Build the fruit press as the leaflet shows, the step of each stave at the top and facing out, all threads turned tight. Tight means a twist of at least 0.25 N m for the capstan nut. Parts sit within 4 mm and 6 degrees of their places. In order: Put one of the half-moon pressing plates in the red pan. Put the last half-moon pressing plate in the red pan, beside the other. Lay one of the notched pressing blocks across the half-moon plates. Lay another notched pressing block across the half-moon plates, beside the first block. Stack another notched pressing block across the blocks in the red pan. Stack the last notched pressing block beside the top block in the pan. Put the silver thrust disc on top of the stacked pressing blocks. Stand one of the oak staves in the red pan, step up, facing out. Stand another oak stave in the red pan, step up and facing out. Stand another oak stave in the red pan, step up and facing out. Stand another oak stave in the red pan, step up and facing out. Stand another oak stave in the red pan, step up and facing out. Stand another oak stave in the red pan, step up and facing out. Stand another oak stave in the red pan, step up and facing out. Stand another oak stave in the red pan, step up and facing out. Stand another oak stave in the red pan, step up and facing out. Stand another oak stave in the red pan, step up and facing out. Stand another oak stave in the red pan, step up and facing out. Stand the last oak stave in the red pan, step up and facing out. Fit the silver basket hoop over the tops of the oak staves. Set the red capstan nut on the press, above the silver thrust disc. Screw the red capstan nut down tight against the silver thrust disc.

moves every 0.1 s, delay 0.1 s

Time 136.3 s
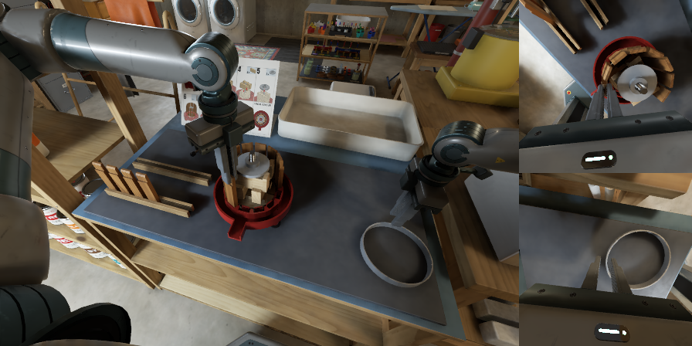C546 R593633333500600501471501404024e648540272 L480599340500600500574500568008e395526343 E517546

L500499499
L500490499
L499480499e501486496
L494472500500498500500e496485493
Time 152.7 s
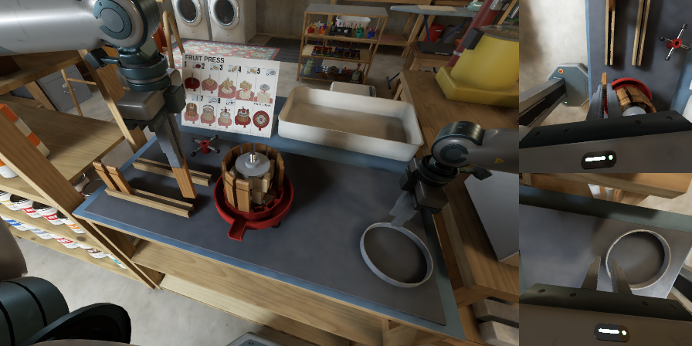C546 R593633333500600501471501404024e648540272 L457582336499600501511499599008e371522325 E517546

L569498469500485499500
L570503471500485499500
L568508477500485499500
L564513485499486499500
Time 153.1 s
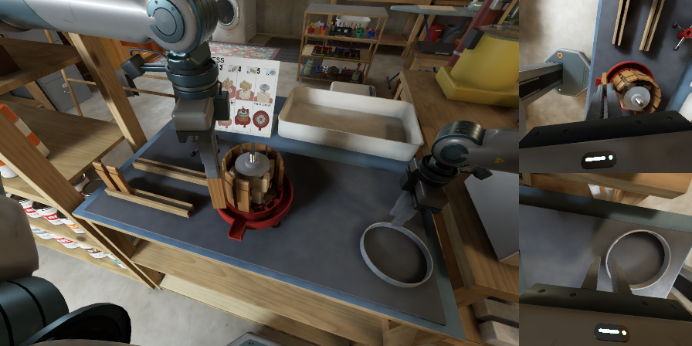C546 R593633333500600501471501404024e648540272 L480581326499600501493499600008e397508338 E517546

L555517496499488499500e560493522
L544520508500489499500e547501518
L531520519500491499500e531507514
L519520527
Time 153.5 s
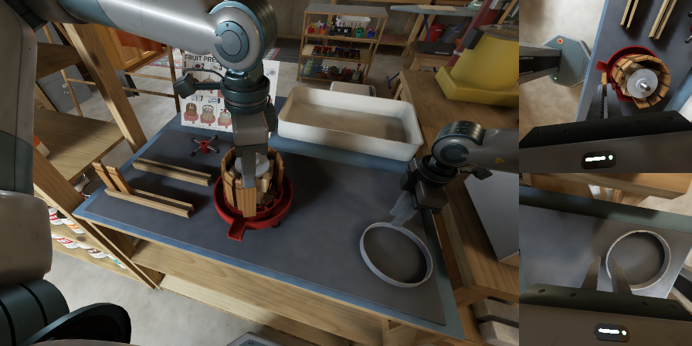C546 R593633333500600501471501404024e647540272 L495587327499600500481500598008e413507344 E517546

L509516526
L503510518
L500504509501499499500
hold
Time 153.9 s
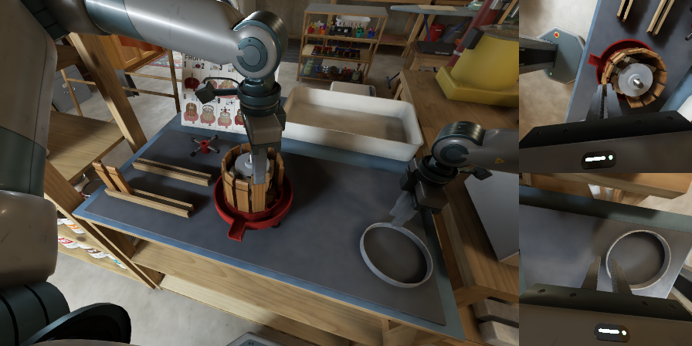C546 R593633333500600501471501404024e648540272 L498591333499600500479500598008e415510345 E517546

hold
hold
hold
hold
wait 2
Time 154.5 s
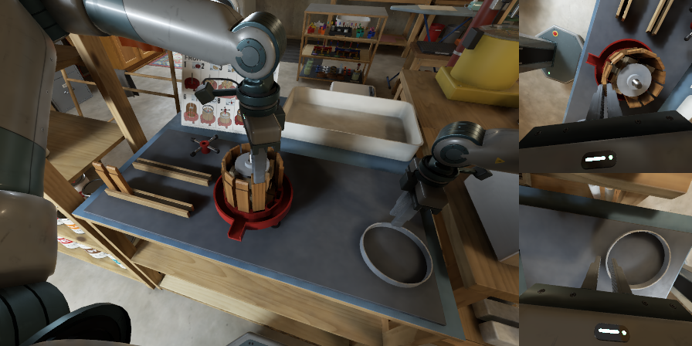C546 R593633333500600501471501404024e648540272 L498591334500600500478500598008e415510345 E517546

L499499499
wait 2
L499501500
L499503501500501500500
L499505501
L499506501499502499500
L500506500500501499500
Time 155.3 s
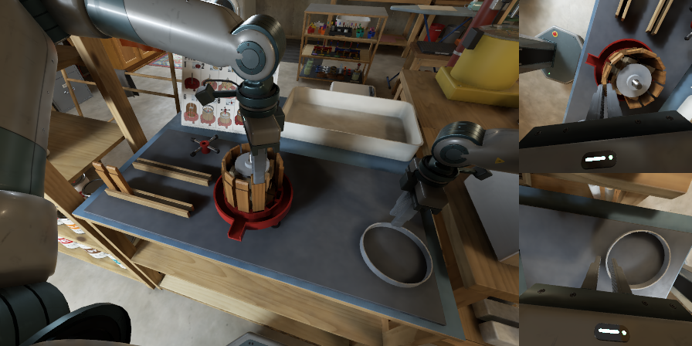C546 R593633333500600501471501404024e648540272 L497593334500600500479500598008e415512346 E517546

L500507500
L500507499
L499507499
L499507499
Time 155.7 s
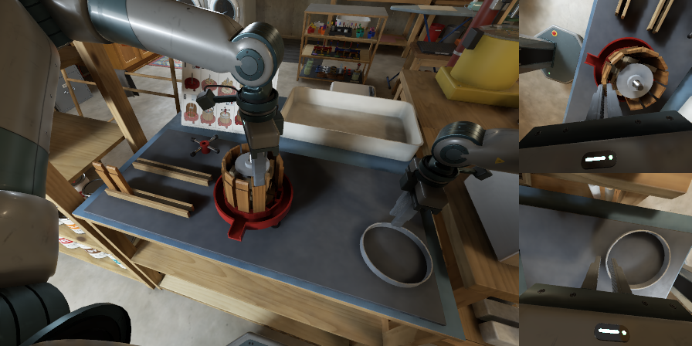C546 R593633333500600501471501404024e648540272 L498595335501600500479500598008e414513347 E517546

L499507499
L499508499
L499508499
L499507499
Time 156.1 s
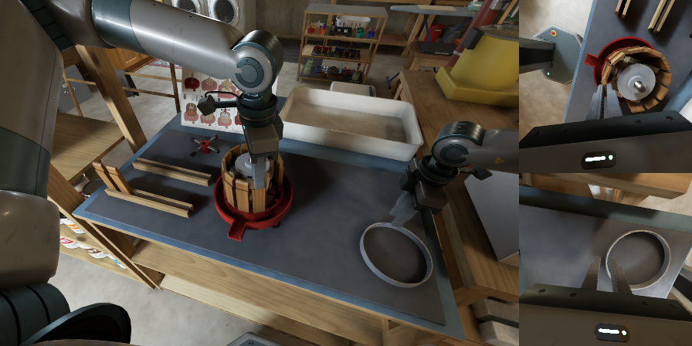C546 R593633333500600501471501404024e648540272 L498598335501600500480500598008e415515347 E517546

L499505499
hold
hold
hold
